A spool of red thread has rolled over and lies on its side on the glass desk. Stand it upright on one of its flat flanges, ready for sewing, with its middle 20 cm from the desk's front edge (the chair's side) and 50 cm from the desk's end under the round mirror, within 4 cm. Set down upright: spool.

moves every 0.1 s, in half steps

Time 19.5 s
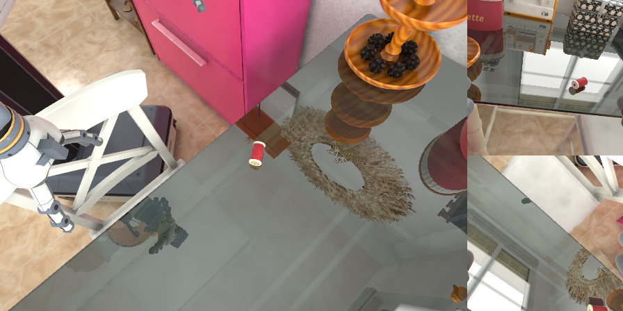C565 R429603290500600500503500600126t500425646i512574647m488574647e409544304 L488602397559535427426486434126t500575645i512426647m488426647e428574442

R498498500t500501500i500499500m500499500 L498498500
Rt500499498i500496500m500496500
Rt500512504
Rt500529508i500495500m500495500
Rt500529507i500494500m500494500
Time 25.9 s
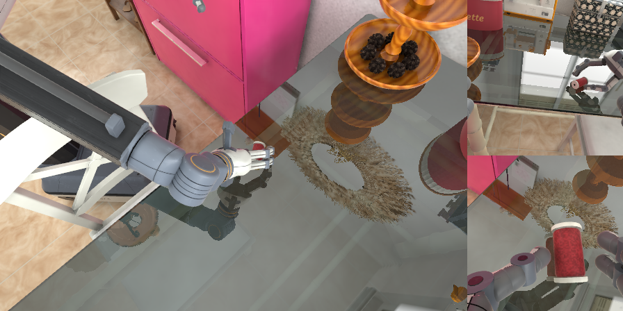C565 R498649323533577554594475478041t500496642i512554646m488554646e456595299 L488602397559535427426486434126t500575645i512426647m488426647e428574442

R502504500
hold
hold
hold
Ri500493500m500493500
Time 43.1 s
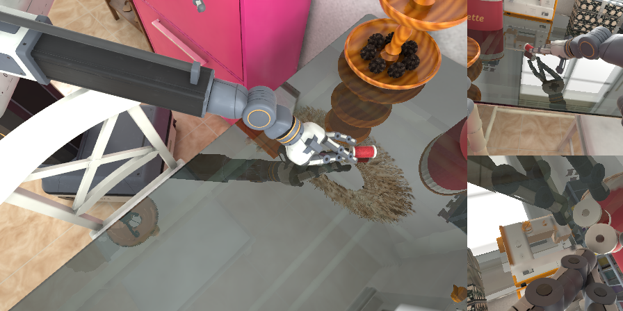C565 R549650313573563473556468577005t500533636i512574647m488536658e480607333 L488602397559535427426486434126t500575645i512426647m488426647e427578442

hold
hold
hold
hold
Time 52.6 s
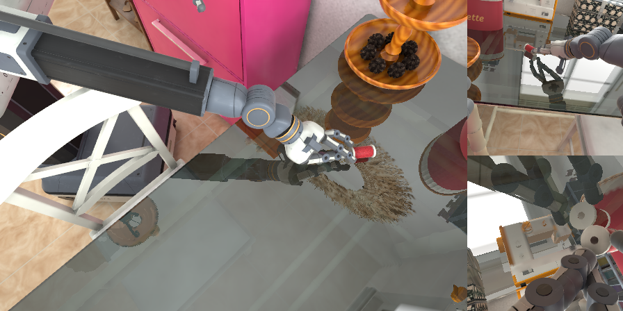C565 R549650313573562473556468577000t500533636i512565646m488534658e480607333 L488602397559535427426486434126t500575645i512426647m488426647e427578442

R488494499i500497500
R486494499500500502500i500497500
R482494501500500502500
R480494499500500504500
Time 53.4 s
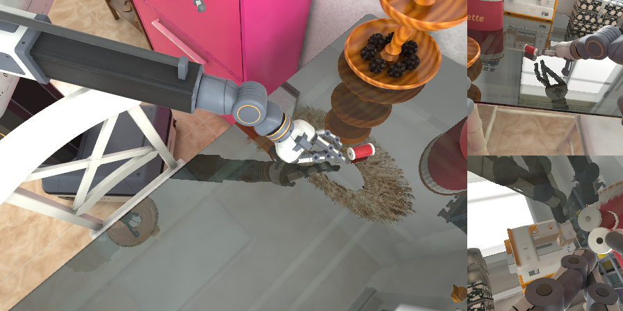C565 R542649313570566472558471576000t500533636i512561646m488534658e475604333 L488602397559535427426486434126t500575645i512426647m488426647e427578442

R492496500
hold
R498496500
hold
R498498502502500500500
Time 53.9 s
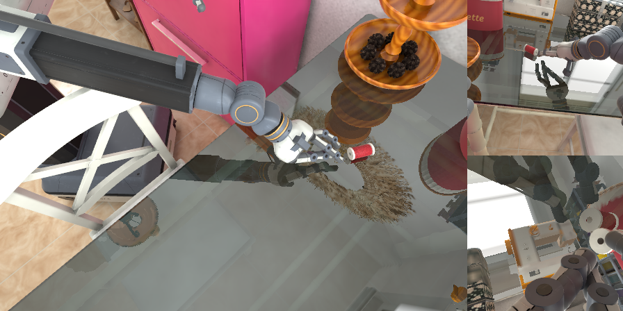C565 R542649313570566472558471577000t500533636i512561646m488534658e475604333 L488602397559535427426486434126t500575645i512426647m488426647e427578442

R498496502508504498500
R498496502514510497500
R500494504522516495500
R502494506526518494500
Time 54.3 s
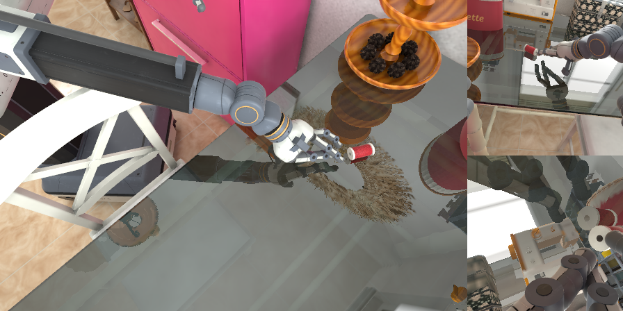C565 R542649314569567474561463570000t500533636i512561646m488534658e475603333 L488602397559535427426486434126t500575645i512426647m488426647e427578442

R502492506531520492500
R502494508533522492500
R506494508533522492500
R507494510533522492500
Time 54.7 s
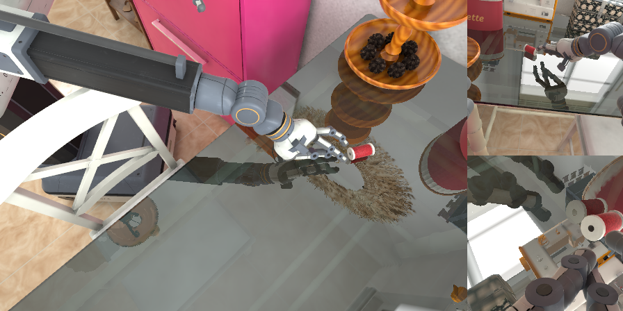C565 R543648315570568479568446550000t500533636i512561646m488534658e476602332 L488602397559535427426486434126t500575645i512426647m488426647e427578442

R508494508533522492500
R507492510533522492500
R508492508533522492500
R509492511533520492500
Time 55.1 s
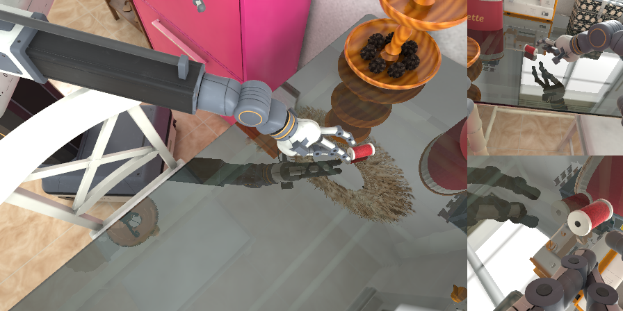C565 R545648317571569484570433525000t500533636i512561646m488534658e477601331 L488602397559535427426486434126t500575645i512426647m488426647e427578442

R510492509531520492500
R511492511531522492500
R509492511533522492500
R511494511533522492500
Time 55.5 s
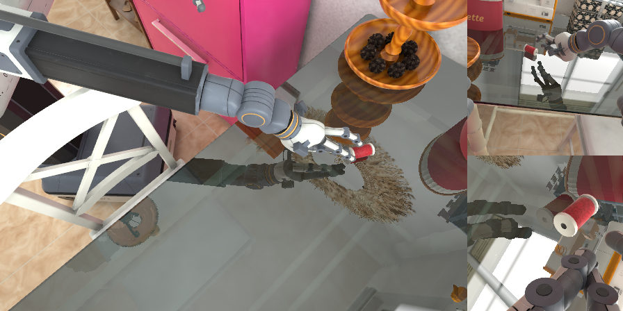C565 R547647319572568488568427498000t500533636i512561646m488534658e479601330 L488602397559535427426486434126t500575645i512426647m488426647e427578442

R510494509533522492500
R511494511533522492500
R510492509533520492500
R510492509533520492500
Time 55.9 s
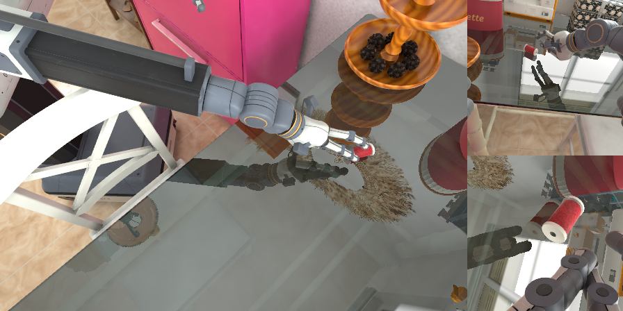C565 R550646321575566493562427471000t500533636i512561646m488534658e480601330 L488602397559535427426486434126t500575645i512426647m488426647e427578442

R508494508533522492500
R510494509533522492500
R510494509531522490500
R508494506531522492500
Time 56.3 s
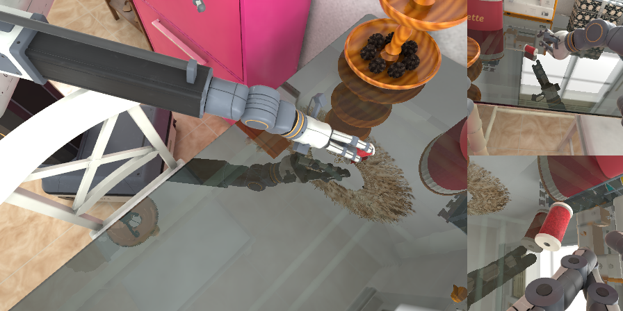C565 R552645323578563495551433446000t500533636i512561646m488534658e480602330 L488602397559535427426486434126t500575645i512426647m488426647e427578442

R508494508533522492500
R508494506533520492500
R506496506533520492500
R506494504531522492500
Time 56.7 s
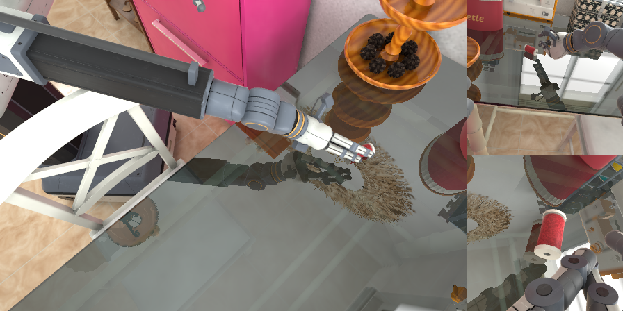C565 R554645324581559498538445425000t500533636i512561646m488534658e481604330 L488602397559535427426486434126t500575645i512426647m488426647e427578442

R504494504529520492500
R504496504524516493500
R502496502520514495500
R502496502516512495500
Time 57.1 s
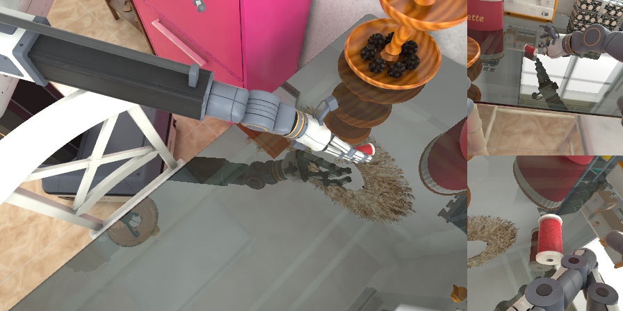C565 R555645325583556498526459413000t500533636i512561646m488534658e480605330 L488602397559535427426486434126t500575645i512426647m488426647e427578442

R500498502
R500502500
R498502500
hold
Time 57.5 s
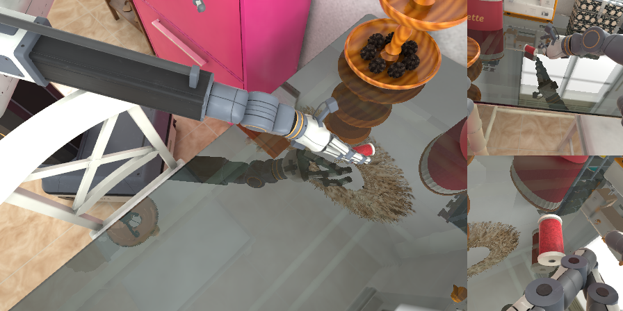C565 R555645325584555497522462410000t500533636i512561646m488534658e480607330 L488602397559535427426486434126t500575645i512426647m488426647e427578442

R498498502
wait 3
R498496502
R500496506
R500496508
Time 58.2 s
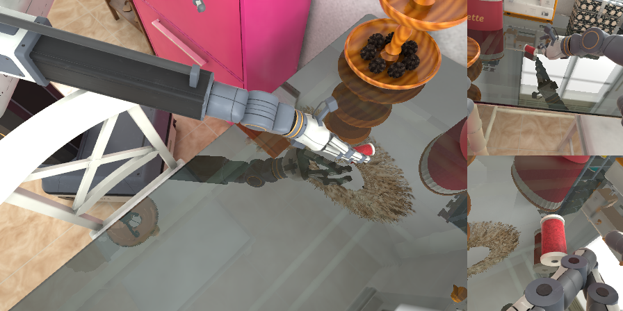C565 R555645326584555498523461411000t500533636i512561646m488534658e480607331 L488602397559535427426486434126t500575645i512426647m488426647e427578442

R499496510
R497494510
R495492512
R495490512
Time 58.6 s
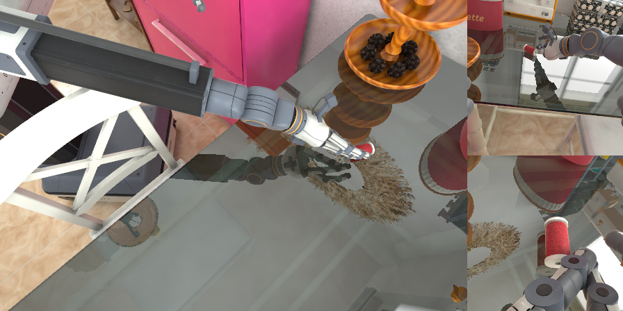C565 R555645328584555497523461411000t500533636i512561646m488534658e480606333 L488602397559535427426486434126t500575645i512426647m488426647e427578442

R495490514
R495492514
R495492514
R495492514
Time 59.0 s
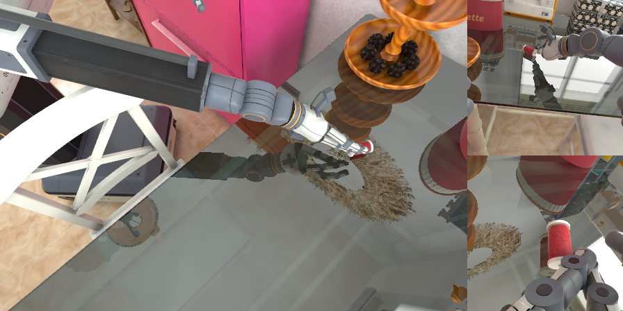C565 R554644331584555497523461411000t500533636i512561646m488534658e479605335 L488602397559535427426486434126t500575645i512426647m488426647e427578442

R495492514
R495494512
R495494512
R495496514
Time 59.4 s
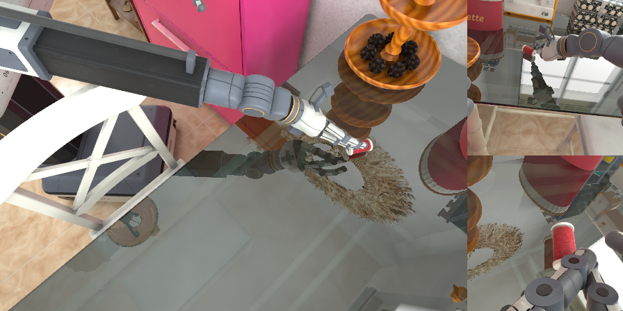C565 R554643333584555497523461411000t500533636i512561646m488534658e479605337 L488602397559535427426486434126t500575645i512426647m488426647e427578442

R495496514
R495496512
R495496512
R497496512
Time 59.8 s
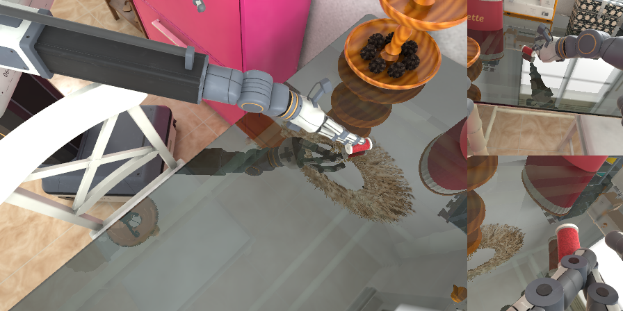C565 R553643336584555497523461411000t500533636i512561646m488534658e478605339 L488602397559535427426486434126t500575645i512426647m488426647e427578442

R497496510
R498496508
R496496506
R496496504
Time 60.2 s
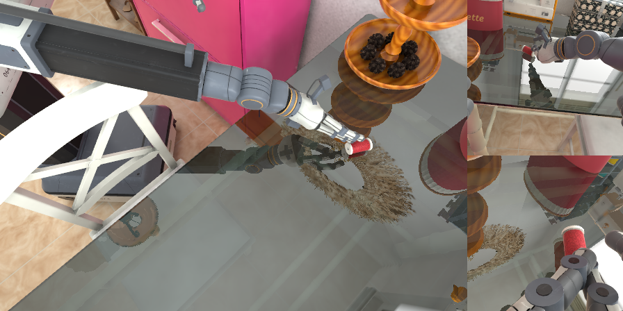C565 R553643337584555497523462411000t500533636i512561646m488534658e478605341 L488602397559535427426486434126t500575645i512426647m488426647e427578442

R498496504
hold
R498494502
R498490500
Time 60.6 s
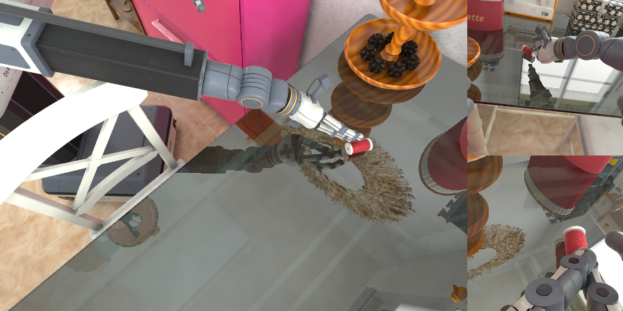C565 R553643338584555497523461411000t500533636i512561646m488534658e478604341 L488602397559535427426486434126t500575645i512426647m488426647e427578442

R498486500
R498484500
R498482500
R498486500
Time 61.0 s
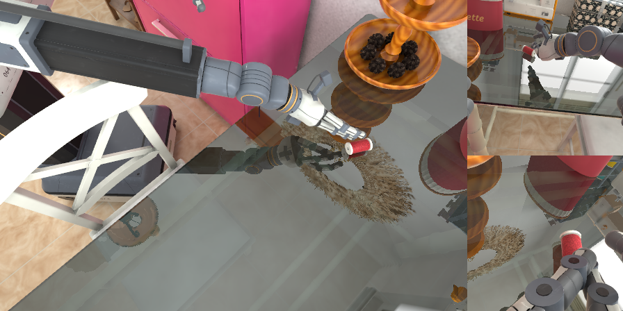C565 R553640338584555497523461411000t500533636i512561646m488534658e477602341 L488602397559535427426486434126t500575645i512426647m488426647e427578442

hold
hold
R500496492
R501496484
R504498474502500500500
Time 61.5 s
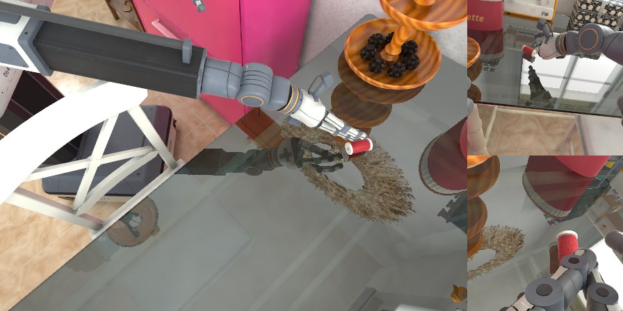C565 R553640336584555497522462410000t500533636i512561646m488534658e478602340 L488602397559535427426486434126t500575645i512426647m488426647e427578442

R504500472
R506502468500498502500
R504506470
R503512476500500502500
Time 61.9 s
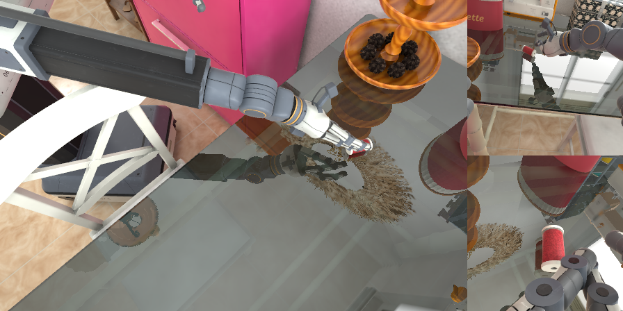C565 R554641330583556498524462411000t500533636i512561646m488534658e480602334 L488602397559535427426486434126t500575645i512426647m488426647e427578442

R501520486502500502500
R498520494
R498516498500498502500
R498510502
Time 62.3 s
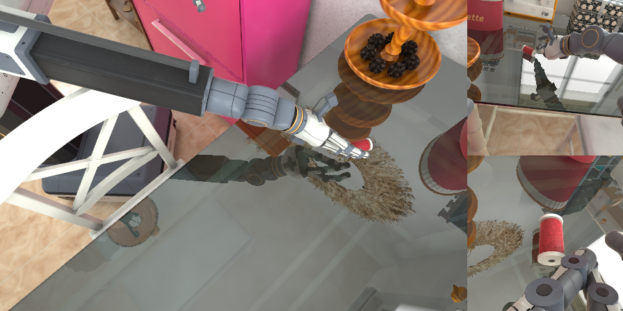C565 R555645328582557499525463410000t500533636i512561646m488534658e480606332 L488602397559535427426486434126t500575645i512426647m488426647e427578442

R498506502
R498502504
R498498508
R497494510
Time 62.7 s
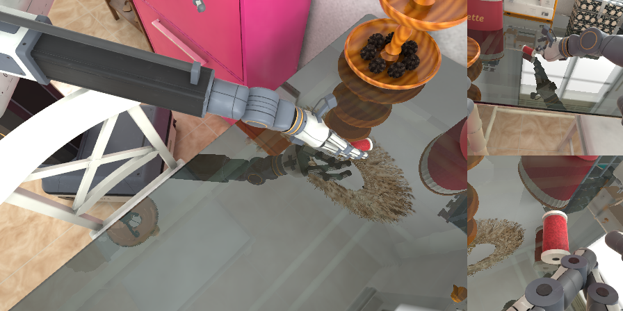C565 R555647329582557499525463411000t500533636i512561646m488534658e480607333 L488602397559535427426486434126t500575645i512426647m488426647e427578442

R497490512
R497488512
R495488514
R495490516
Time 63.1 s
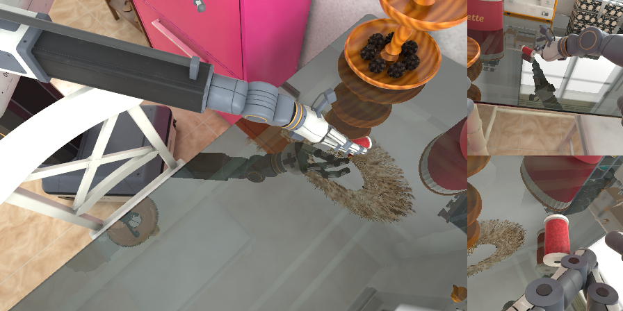C565 R554645331582557499525463411000t500533636i512561646m488534658e480605335 L488602397559535427426486434126t500575645i512426647m488426647e427578442

R495490516
R495492516
R495492514
R495492516
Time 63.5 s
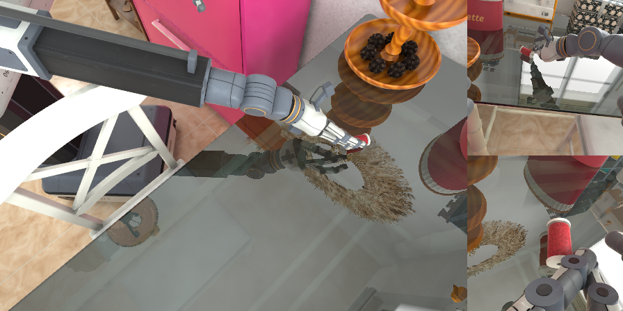C565 R554644334582557499525463411000t500533636i512561646m488534658e479604337 L488602397559535427426486434126t500575645i512426647m488426647e427578442

R495492516
R493494516
R493494516
R495494516
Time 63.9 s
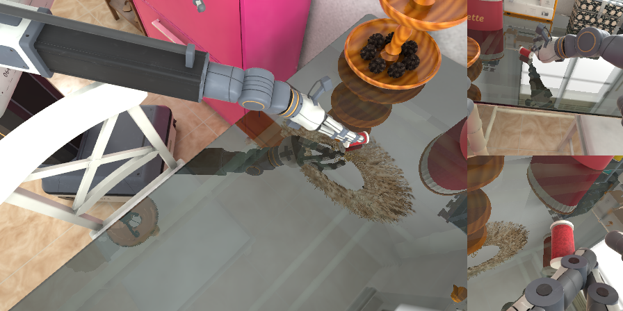C565 R553644338582557499525463411000t500533636i512561646m488534658e478604340 L488602397559535427426486434126t500575645i512426647m488426647e427578442

R495494516
R495496516
R495496514
R495496512
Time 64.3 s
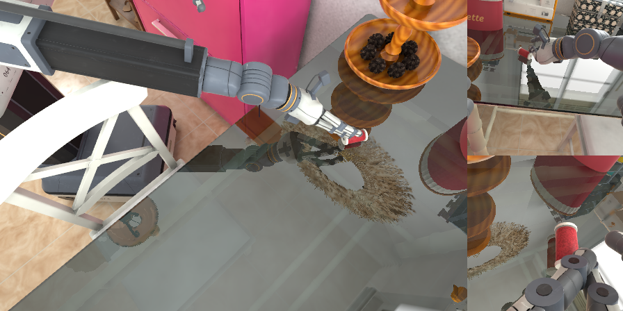C565 R552643341582557499525463411000t500533636i512561646m488534658e478604343 L488602397559535427426486434126t500575645i512426647m488426647e427578442

R495496512
R495496512
R497498510
R498498506
